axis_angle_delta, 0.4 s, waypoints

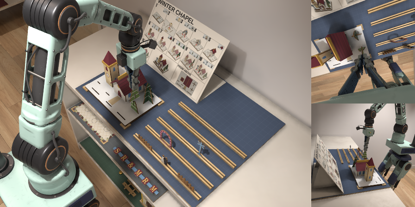R 450 144 1012, 0 0 -100, -4 -100 0, 3. Base. Camera -45 -543 1914, 42 48 -77, 75 -66 0

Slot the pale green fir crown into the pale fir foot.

position: 0.0 0.8 -0.6; rotation: 0.06 0.14 0.99 2.1; gripper: 0.0
base: 0.0 0.0 0.0
